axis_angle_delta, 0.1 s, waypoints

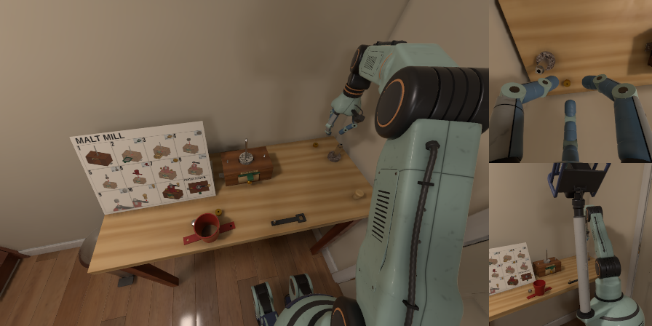R 528 -257 992, 0 1 -100, 60 80 0, 38, tips 0 -27 146, 23 14 147, -24 13 147. Base. Camera 51 195 1458, 62 -12 -77, -19 -98 0

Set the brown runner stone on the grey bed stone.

position: -0.1 -6.4 -4.7; rotation: -0.27 -0.07 0.96 2.7; gripper: 3.9; thumb: 0.0 0.0 0.0; index: 0.0 0.0 0.0; middle: 0.0 0.0 0.0
base: 0.0 0.0 0.0
